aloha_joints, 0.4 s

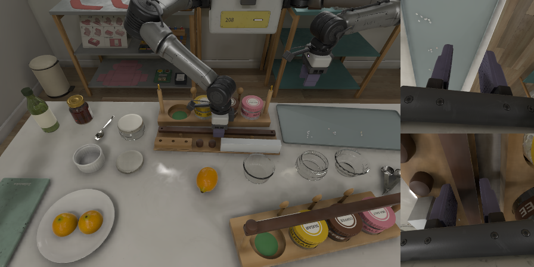R joints 98 24 -122 91 -82 61 -25, 551 -122 32, 0 0 -100, -100 4 0, 34. L joints 101 46 -99 120 96 -86 -18, 443 183 177, 0 0 -100, -100 1 0, 38. Torso joints 381. Base. Camera 1133 -179 646, -68 -1 -74, -1 100 -1
[1.759, 0.809, -1.720, 2.090, 1.678, -1.496, -0.310, 0.41, 1.715, 0.421, -2.135, 1.589, -1.430, 1.069, -0.436, 0.36, 0.381, 0.000, 0.000, 0.000]

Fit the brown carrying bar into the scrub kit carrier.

[1.759, 0.809, -1.720, 2.090, 1.678, -1.496, -0.310, 0.41, 1.715, 0.421, -2.135, 1.589, -1.430, 1.069, -0.436, 0.00, 0.381, 0.000, 0.000, 0.000]
